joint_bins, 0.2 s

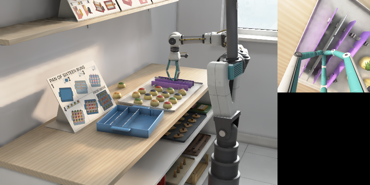R joints 113 66 -112 87 97 -85 -78, 594 -527 37, 0 0 -100, -12 99 0, 0, tips 0 -8 199, 5 4 199, -5 4 199. Torso joints 287. Base. Camera -609 1709 821, 53 -79 -33, -83 -55 0

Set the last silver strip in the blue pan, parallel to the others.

132 128 130 128 129 122 128 0 128 128 128 128 128 128 128 128 128 128 128 128 128
